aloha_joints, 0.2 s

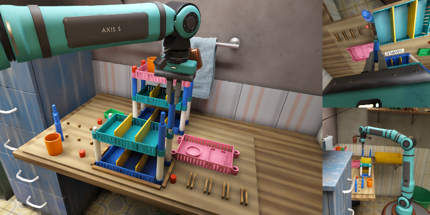R joints 23 1 86 0 92 -37, 621 -241 276, 0 0 -100, -24 97 0, 11. Camera 111 -514 563, 75 46 -48, 55 -84 5
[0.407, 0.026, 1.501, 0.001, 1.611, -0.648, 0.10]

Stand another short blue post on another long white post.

[0.406, 0.023, 1.528, 0.001, 1.585, -0.648, 0.00]
